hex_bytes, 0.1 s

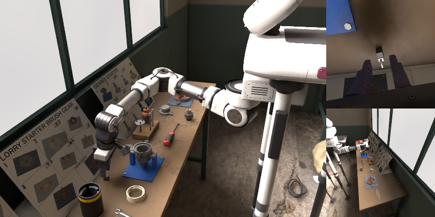R -243 747 910, -14 99 3, -20 0 -98, 32. Base. Camera 793, -1 47 88, 100 3 0

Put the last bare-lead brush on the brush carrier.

80580084A800800800B63800800800
